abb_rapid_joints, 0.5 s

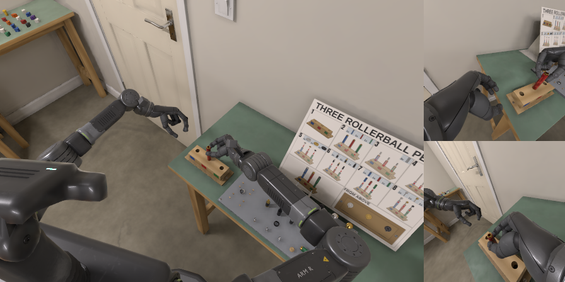R joints 67 47 -78 99 76 -22 62, 542 -55 86, -8 82 -57, 100 9 -1, 3, tips 15 33 124, 16 58 125, 7 44 64, -10 42 56, -22 41 51. L joints 67 25 -54 51 104 -64 -11, 614 89 59, -37 -56 -74, -84 55 1, 30, tips 15 -25 124, 23 -69 125, 6 -69 125, -10 -40 66, -21 -39 60. Torso joints 244. Base. Camera 17 -259 868, 57 21 -79, 29 -96 -5
T_ROB_R: MoveAbsJ [67.3,47.3,-78.0,98.8,75.9,-21.8,61.7], vmax, fine, tool0;
T_ROB_R: g_MoveTo 3.0;
T_ROB_R: Set_thumb [15.4,33.4,123.6];
T_ROB_R: Set_index [15.8,58.4,125.1];
T_ROB_R: Set_middle [6.7,44.3,63.5];
T_ROB_R: Set_ring [-10.3,42.0,56.4];
T_ROB_R: Set_little [-21.6,41.2,51.2];
T_ROB_L: MoveAbsJ [67.3,24.5,-53.9,51.5,103.7,-64.5,-10.7], vmax, fine, tool0;
T_ROB_L: g_MoveTo 29.8;
T_ROB_L: Set_thumb [15.0,-24.5,123.9];
T_ROB_L: Set_index [23.3,-69.3,125.1];
T_ROB_L: Set_middle [5.8,-69.4,124.8];
T_ROB_L: Set_ring [-9.9,-40.2,66.4];
T_ROB_L: Set_little [-21.0,-39.3,59.9];
Set_torso [243.6];
Set_base [0.0,0.0,0.0];

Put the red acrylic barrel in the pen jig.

T_ROB_R: MoveAbsJ [67.0,47.0,-78.1,98.6,74.3,-21.9,62.3], vmax, fine, tool0;
T_ROB_R: g_MoveTo 0.0;
T_ROB_R: Set_thumb [16.2,43.3,120.3];
T_ROB_R: Set_index [16.8,48.8,122.1];
T_ROB_R: Set_middle [6.7,44.3,63.4];
T_ROB_R: Set_ring [-10.5,42.2,56.2];
T_ROB_R: Set_little [-20.9,40.3,51.9];
T_ROB_L: g_MoveTo 30.2;
T_ROB_L: Set_thumb [15.2,-24.3,123.9];
T_ROB_L: Set_index [23.5,-69.3,125.0];
T_ROB_L: Set_middle [5.8,-69.5,124.9];
T_ROB_L: Set_ring [-9.9,-40.2,66.5];
T_ROB_L: Set_little [-21.6,-39.3,60.1];
Set_base [-0.1,-0.1,0.0];
